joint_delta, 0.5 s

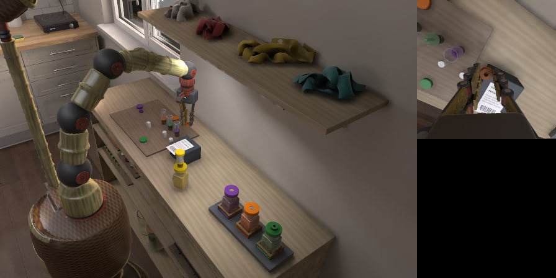R joints -9 12 26 79 1 62 -21, 633 104 148, 0 1 -100, 49 -87 -1, 23. Torso joints 130. Base. Camera -174 -1080 1112, 50 63 -60, 79 -61 2

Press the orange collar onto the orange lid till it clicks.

R618449510551494495458489 B500500500
